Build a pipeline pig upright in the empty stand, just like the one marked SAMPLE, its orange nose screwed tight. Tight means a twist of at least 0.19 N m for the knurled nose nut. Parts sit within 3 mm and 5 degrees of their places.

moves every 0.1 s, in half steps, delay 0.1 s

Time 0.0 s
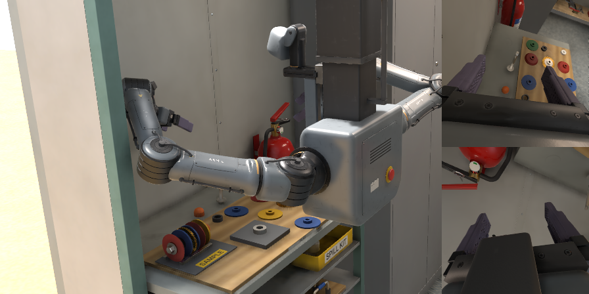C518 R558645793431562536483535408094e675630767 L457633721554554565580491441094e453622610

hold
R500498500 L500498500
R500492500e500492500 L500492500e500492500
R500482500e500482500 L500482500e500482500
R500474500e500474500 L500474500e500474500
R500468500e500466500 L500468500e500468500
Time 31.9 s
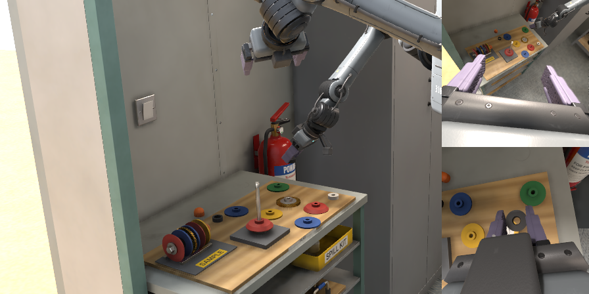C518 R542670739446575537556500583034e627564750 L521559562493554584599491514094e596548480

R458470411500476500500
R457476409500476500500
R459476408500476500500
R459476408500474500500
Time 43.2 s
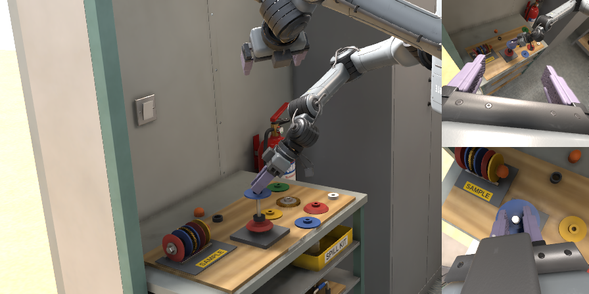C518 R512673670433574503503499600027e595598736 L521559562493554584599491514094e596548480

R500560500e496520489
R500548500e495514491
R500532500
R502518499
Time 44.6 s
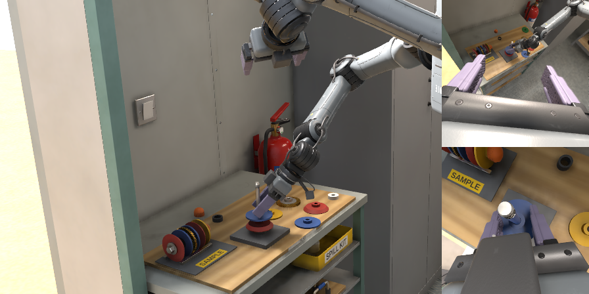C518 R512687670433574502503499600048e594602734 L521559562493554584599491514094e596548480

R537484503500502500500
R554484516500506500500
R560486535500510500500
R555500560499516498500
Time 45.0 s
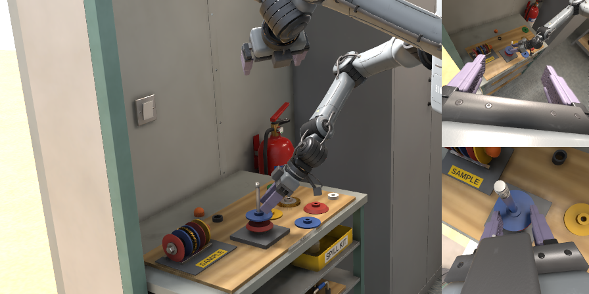C518 R522684673433574504506499600048e600598739 L521559562493554584599491514094e596548480

R541512581499524498500
R534520592500526500500
R535522594500526500500
R535522594499526498500
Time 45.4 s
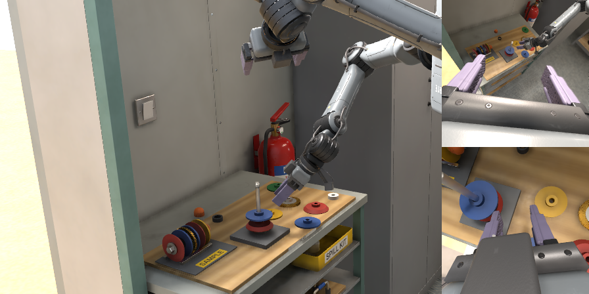C518 R531686691435574516524500597048e608592744 L521559562493554584599491514094e596548480

R533520592499528498500
R533520594499528498500
R534522592499526498500
R532520584500524500500
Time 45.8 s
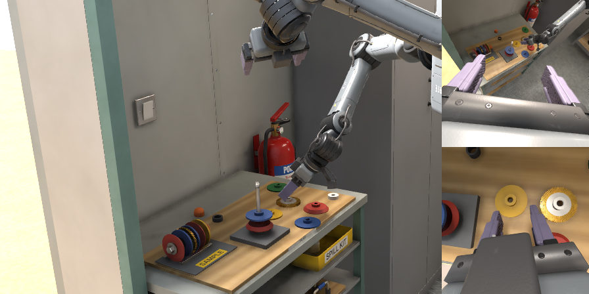C518 R539691712441576528543500590048e614586746 L521559562493554584599491514094e596548480

R529516575500522500500
R523512556499516498500
R514508537499510498500
R506504517500506500500
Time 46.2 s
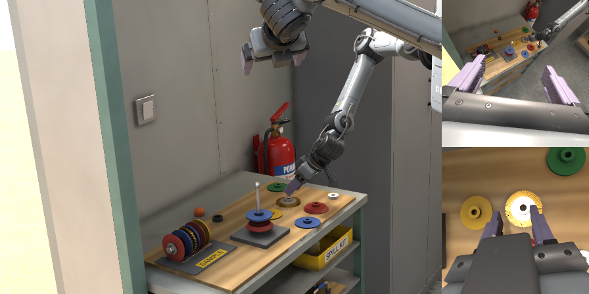C518 R544694726446576536556500583048e616583747 L521559562493554584599491514094e596548480

hold
hold
hold
hold
R486518509
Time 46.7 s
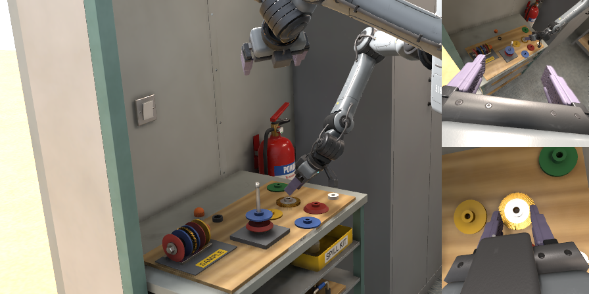C518 R545695728447576537557500582048e616583747 L521559562493554584599491514094e596548480

R474534517
R477536514
R486532509e482520491
R493520504
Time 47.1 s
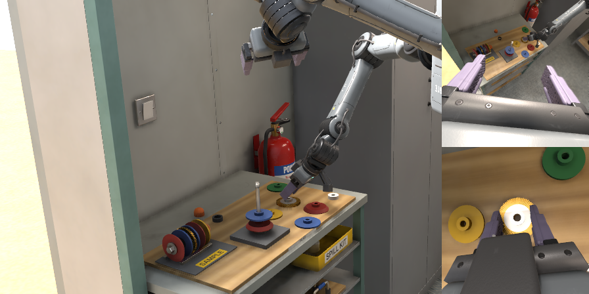C518 R540701730447576537557500582048e613589746 L521559562493554584599491514094e596548480

hold
hold
hold
R500500500500500500460
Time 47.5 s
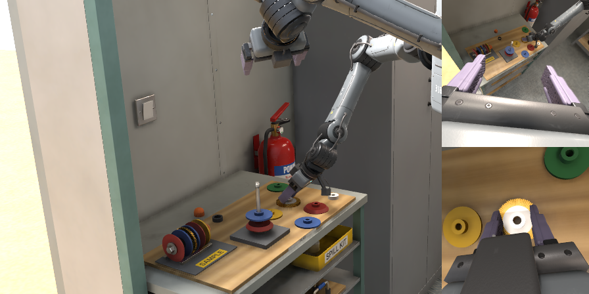C518 R540703731447576537557500582048e612589745 L521559562493554584599491514094e596548480

R500500500500500500460
R500500500500500500460
hold
R500500500500500500461
hold
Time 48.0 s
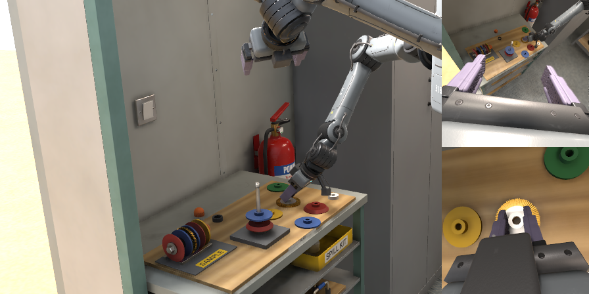C518 R540703731447576537557500582027e612589745 L521559562493554584599491514094e596548480

R500496500
R500478500500498500500
R498452501500496500500
R496428493500492500500
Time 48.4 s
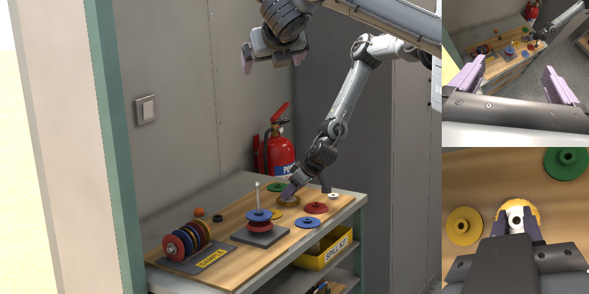C518 R540698731446576536556500583027e614586747 L521559562493554584599491514094e596548480

R490412482500488500500
R482410464500484500500
R474414447500480500500
R469426430500478500500
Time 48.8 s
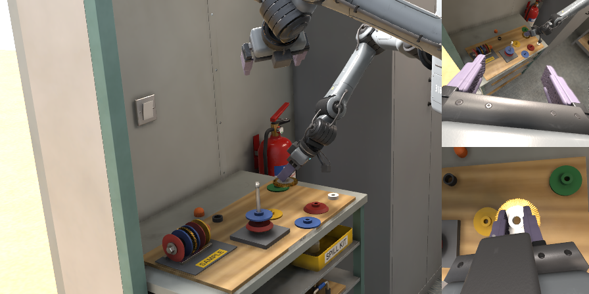C518 R536678723442576530545500589027e619575749 L521559562493554584599491514094e596548480

R464434421500476500500
R460440416500474500500
R460442416500474500500
R461446414500474500500
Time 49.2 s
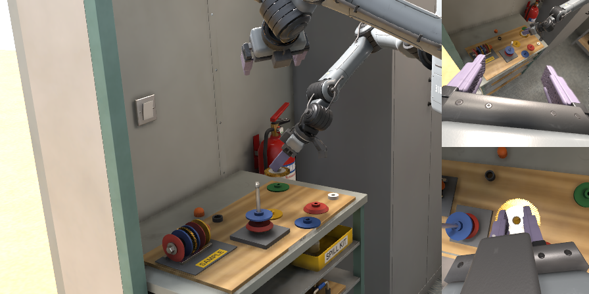C518 R528665705438576518527500596027e615576748 L521559562493554584599491514094e596548480

R461450412500474500500
R457462409500478500500
R457474407500482500500
R460490410500486500500e428542467
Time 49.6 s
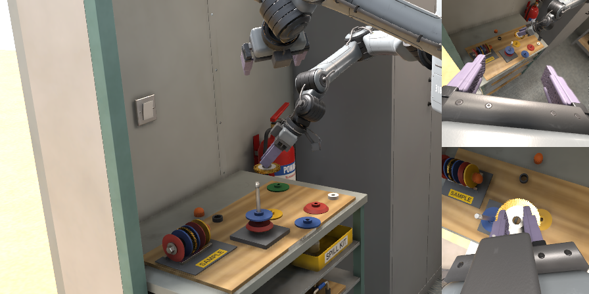C518 R519656685435576507510500599027e604584744 L521559562493554584599491514094e596548480

R463500420500488500500e433536463
R471504438e448530469
R482506458498496501500
R491504480
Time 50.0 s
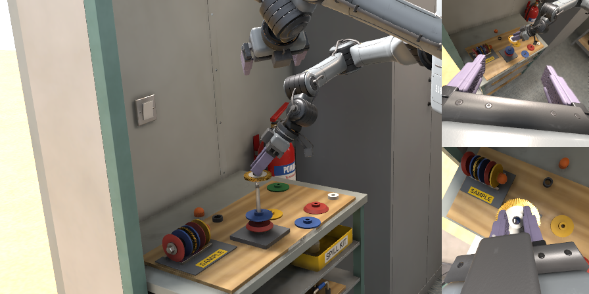C518 R512657671435576503504500600027e592591737 L521559562493554584599491514094e596548480

R496502495
R500500500
hold
R501500502
R503510501
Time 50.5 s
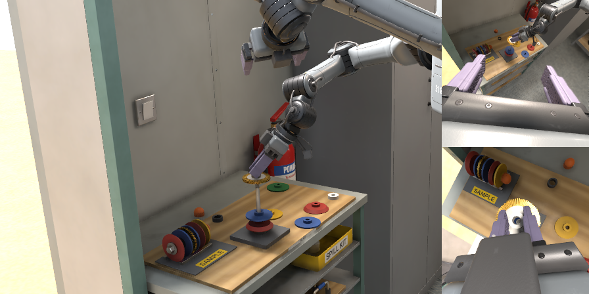C518 R512657670435576502504500600027e592591736 L521559562493554584599491514094e596548480

R503520503
R503526503
R501530502
R502546499
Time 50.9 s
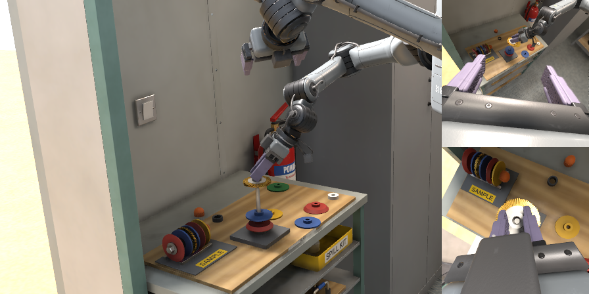C518 R512662670435576502504500600027e593593737 L521559562493554584599491514094e596548480

R500558500
R500566500
R500568500
R503556501
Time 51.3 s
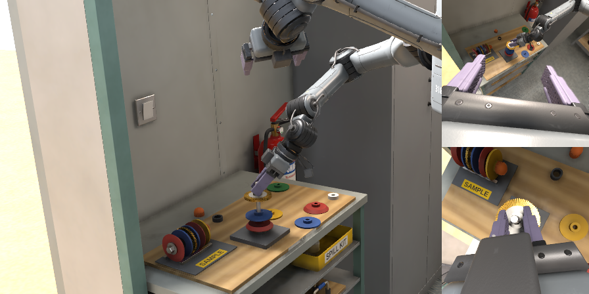C518 R512675670435576502504500600027e594598735 L521559562493554584599491514094e596548480

R501538502
R501520502
hold
hold
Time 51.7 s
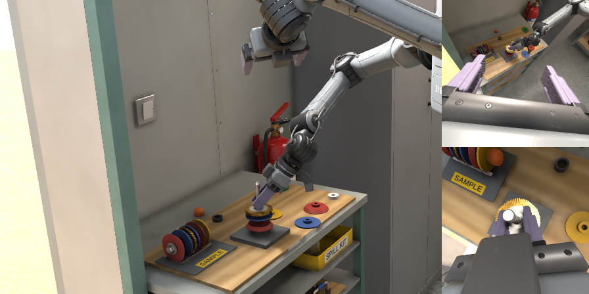C518 R512682670435576502504501600027e594600735 L521559562493554584599491514094e596548480

R500500500502500499521
hold
hold
hold
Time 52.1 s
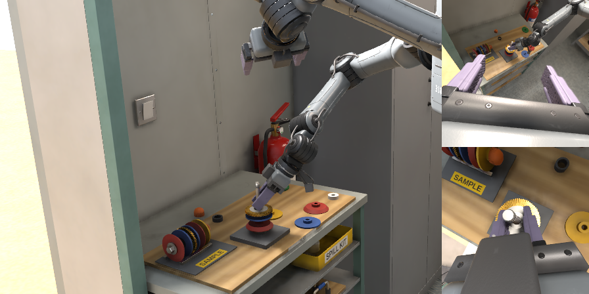C518 R512682670435576503504500600027e594600734 L521559562493554584599491514094e596548480

hold
hold
hold
hold
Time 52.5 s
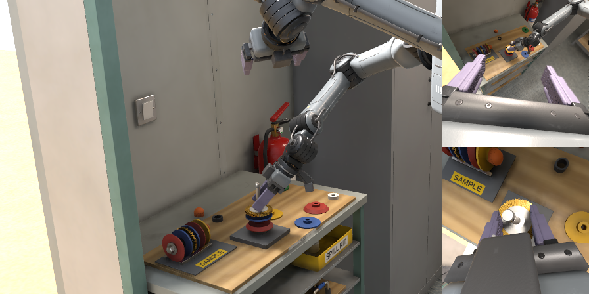C518 R512682670435576503504500600048e594600734 L521559562493554584599491514094e596548480

R504498499
R520492498e505488509
R540486500e514480516
R561488507500504500500
R576498515500506500500
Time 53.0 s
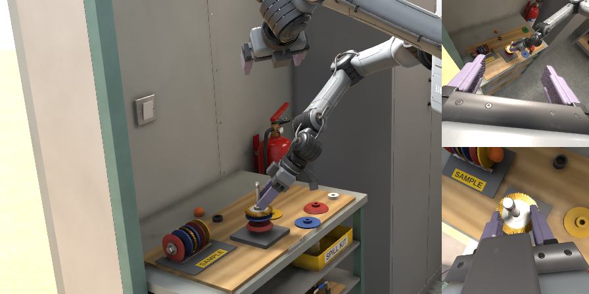C518 R519680670435576503504500600048e597597737 L521559562493554584599491514094e596548480

R582516526499510498500
R581534536499514498500
R583544540499516498500
R581546543499516498500
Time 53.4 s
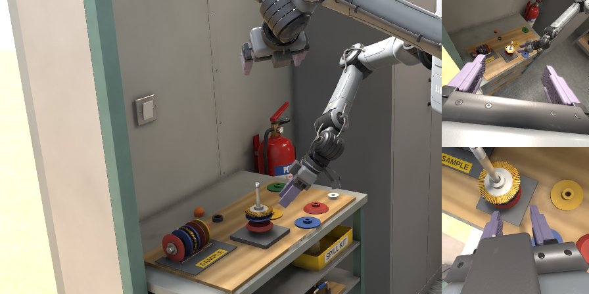C518 R537685677436577508513500599048e606595742 L521559562493554584599491514094e596548480

R574544539500516500500
R567540537500514500500
R551528527500510500500
R532518519500508500500
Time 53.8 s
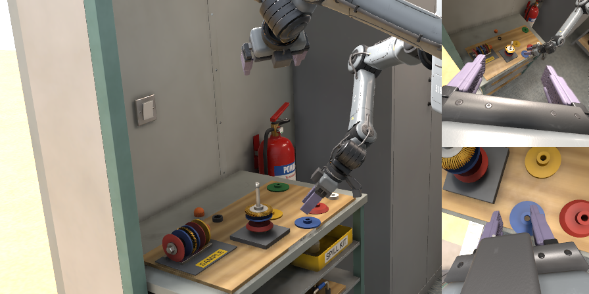C518 R553694685439578515524500597048e611597743 L521559562493554584599491514094e596548480

R515510508
hold
hold
hold
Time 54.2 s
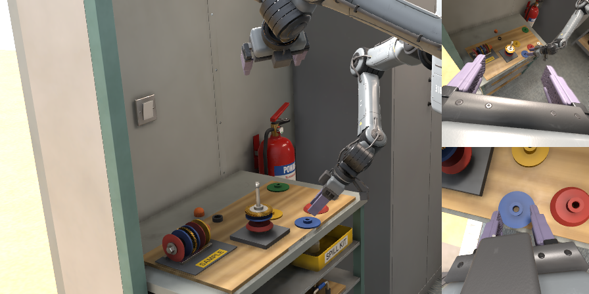C518 R556696687439578516526500596048e611598743 L521559562493554584599491514094e596548480

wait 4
R482516504e485504494
R466532507
R468536506
R482534504
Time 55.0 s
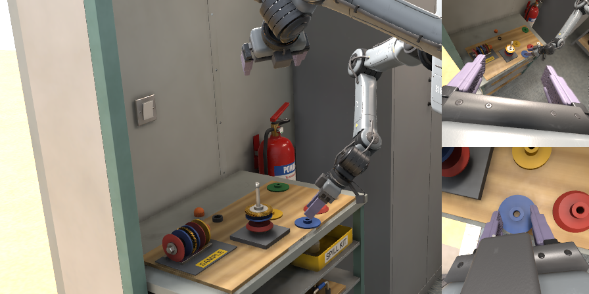C518 R551700688439577517526500596048e608600741 L521559562493554584599491514094e596548480

R492520503
hold
hold
hold
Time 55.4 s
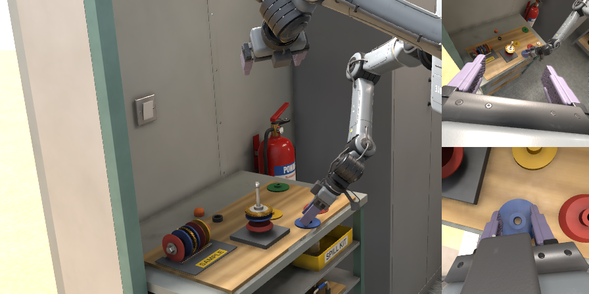C518 R550704688439578516526500596048e608601740 L521559562493554584599491514094e596548480

R500500500500500500460
R500500500500500500460
R500500500500500500460
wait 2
R500500500500500500467
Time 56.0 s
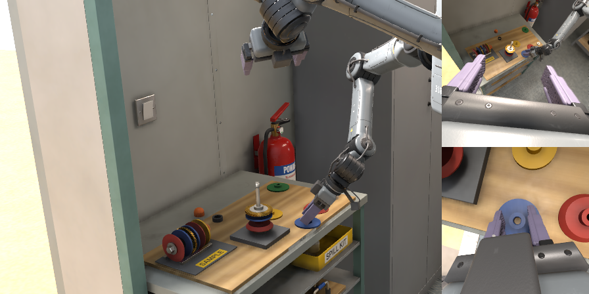C518 R550704688439578516526500596027e608601740 L521559562493554584599491514094e596548480

hold
hold
R500496500
R500478500
R498454501
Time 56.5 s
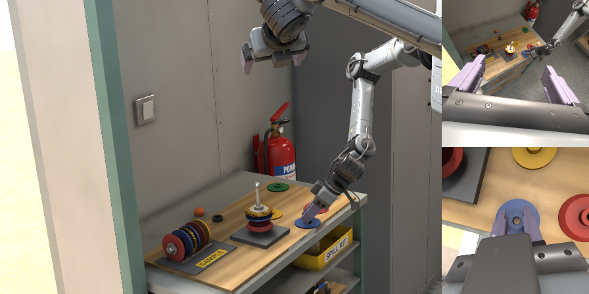C518 R550703688439578516526500596027e608600741 L521559562493554584599491514094e596548480

R497430499500498500500
R495412497
R490404495500496500500
R482402491500494500500
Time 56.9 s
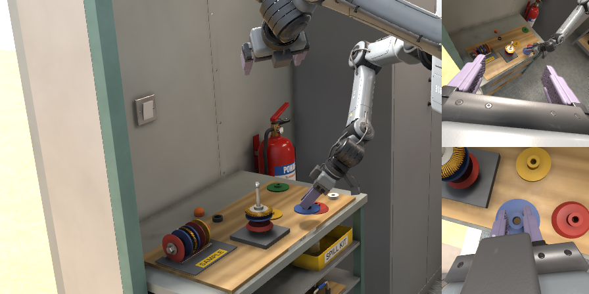C518 R549686688439578516525500597027e613588746 L521559562493554584599491514094e596548480

R472408486500490500500
R465414482500488500500
R450426475500488500500
R433436469501486497500
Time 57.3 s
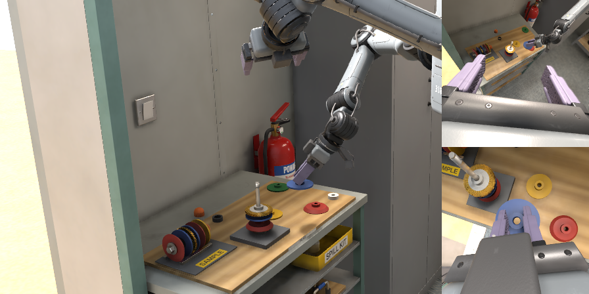C518 R542666684437577511517500599027e611581747 L521559562493554584599491514094e596548480

R419452464501484497500
R414468461500486500500e438522470
R415486459500490500500e434524467
R420498461500494500500e438528464
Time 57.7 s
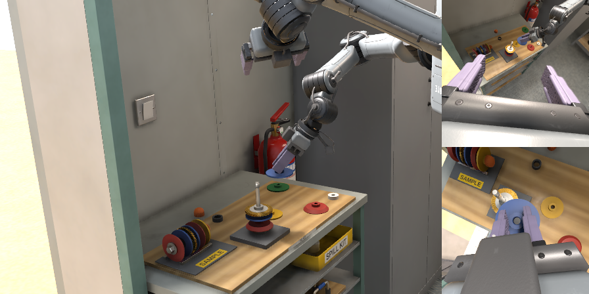C518 R524657676437577504507500600027e598587741 L521559562493554584599491514094e596548480

R438508470500496500500
R458508480
R478504490
R492500496
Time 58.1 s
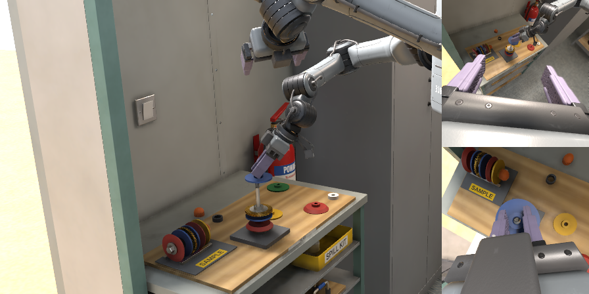C518 R512658670437578502504500600027e590591735 L521559562493554584599491514094e596548480

hold
hold
R503510501
R505520503
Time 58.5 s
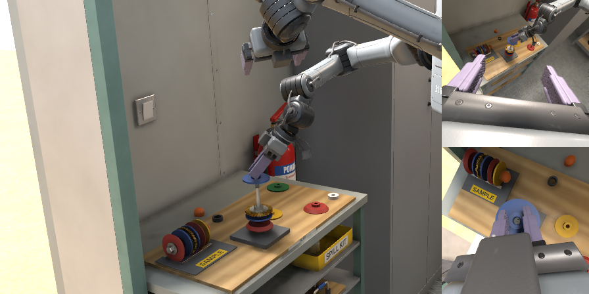C518 R512658670437578502504500600027e590591735 L521559562493554584599491514094e596548480

R505524503
R503526501
R500534500
R500544500
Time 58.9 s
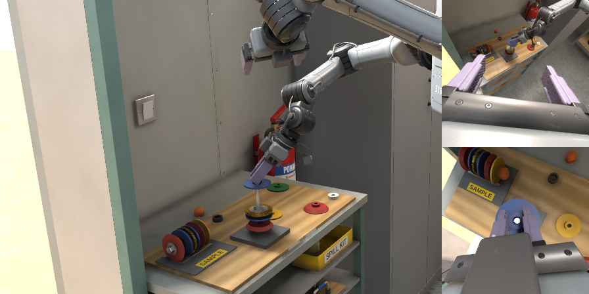C518 R512664670437578502504500600027e592593736 L521559562493554584599491514094e596548480

R500554500
R500558500
R500548500
R500534500
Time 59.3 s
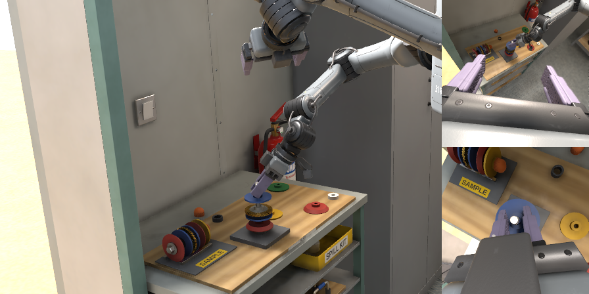C518 R512676670437578503504500600027e592597735 L521559562493554584599491514094e596548480

R500516500
hold
hold
hold
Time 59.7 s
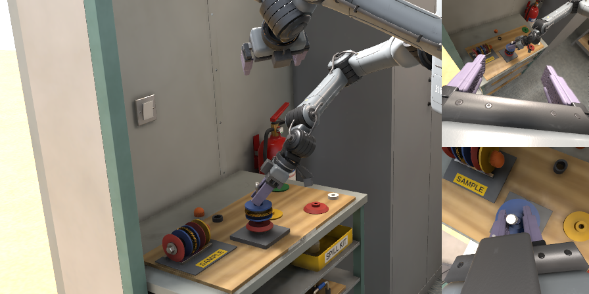C518 R512679670437578502504500600027e593598734 L521559562493554584599491514094e596548480

R500500500500500500529
hold
hold
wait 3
R504498499
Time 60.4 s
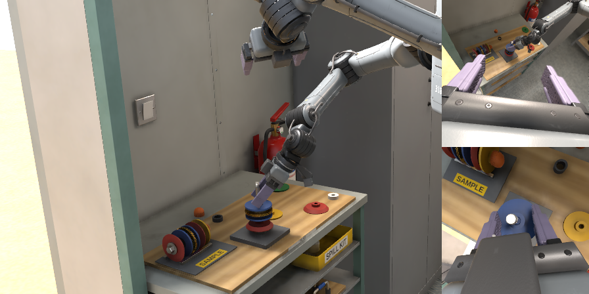C518 R512679670437578502504500600056e593598734 L521559562493554584599491514094e596548480

R521492499
R539486502
R559484512500504500500e526476521
R571488525500510500500e534472527
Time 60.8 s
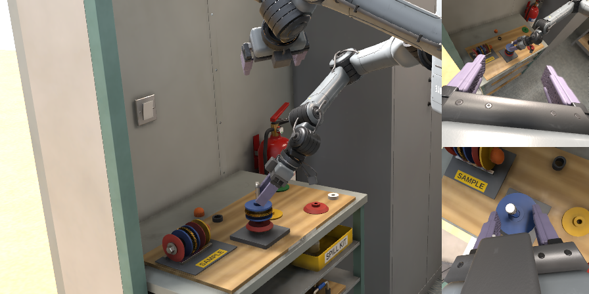C518 R518677671437578503505500600056e596595738 L521559562493554584599491514094e596548480

R574504545500520500500e542474531
R573520562500526500500
R570524572500528500500
R569526574500530500500
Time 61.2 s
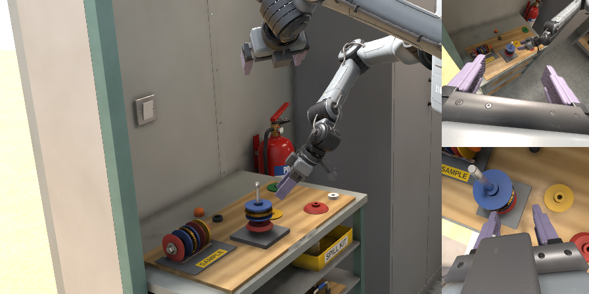C518 R535678682438578513520500598056e606589743 L521559562493554584599491514094e596548480

R569528574500530500500
R568528572500530500500
R569528574502530499500
R569528574503530501500
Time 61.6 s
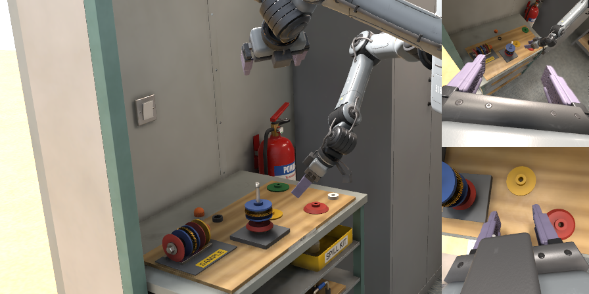C518 R550685698443578526543500590056e614585747 L521559562493554584599491514094e596548480

R570528572501530502500
R570526572500530500500
R569526574500530500500
R568528572500528500500
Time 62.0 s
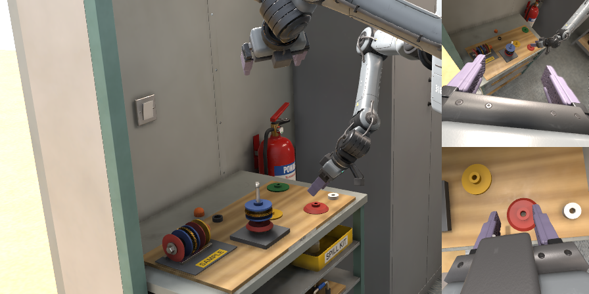C518 R566691714451577539562500578056e619582748 L521559562493554584599491514094e596548480

R566526565500526500500
R557522559500524500500
R544518544500518500500
R528510529500512500500
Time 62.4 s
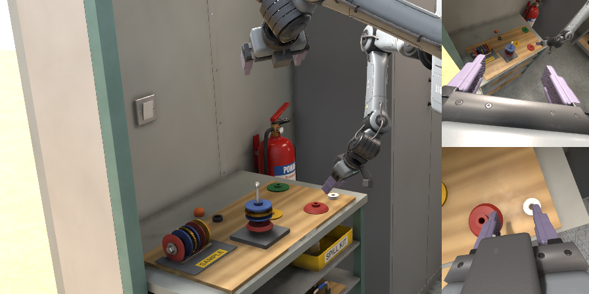C518 R579696729459578548576500565056e621580749 L521559562493554584599491514094e596548480

R515504514502508499500
hold
R499502498500500500500
hold
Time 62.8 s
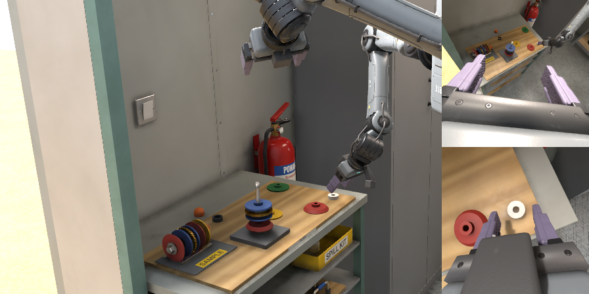C518 R582697731461577550579500561056e621580749 L521559562493554584599491514094e596548480

hold
R490516514
R481532525
R482536521
